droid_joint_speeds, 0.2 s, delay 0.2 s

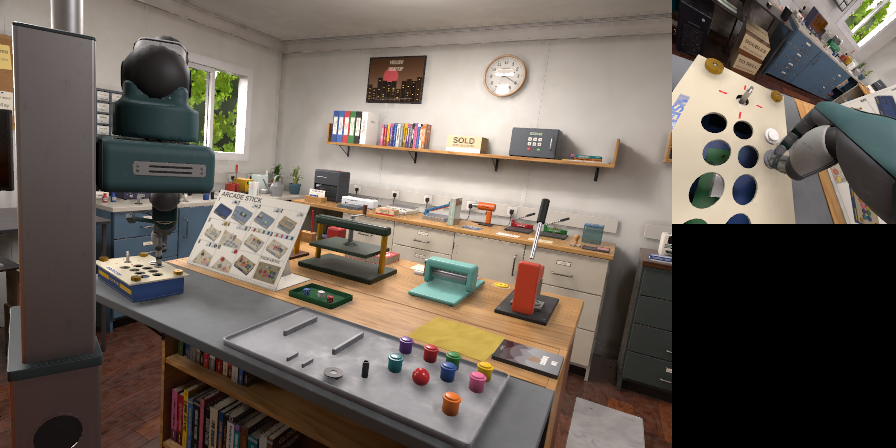R joints -73 69 104 -30 0, 197 509 80, 0 1 -100, 29 96 1, 0, tips 15 37 123, 17 51 123, 6 43 73. Torso joints 861. Base. Camera -138 -836 452, 58 80 -16, 82 -57 9

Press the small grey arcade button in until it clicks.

[-0.01, 0.01, 0.00, 0.00, 0.01, 1.00, 0.005, 0.043, -0.012, 0.009, -0.036, -0.013, 0.000, 0.000, -0.017, -0.002, 0.000, 0.000, 0.00]
